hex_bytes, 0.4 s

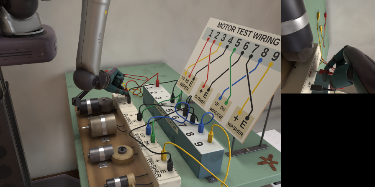R -61 404 868, 70 64 33, -30 -16 94, 0, tips 14 36 124, 16 58 126, 7 44 66, -10 42 58, -22 41 53. Base. Camera 489, 0 43 90, 100 0 0

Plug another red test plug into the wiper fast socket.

80F7E3801800800800FED80F88C7B08177857A780080E7DF80080A7F07FA7FF7ED800800800
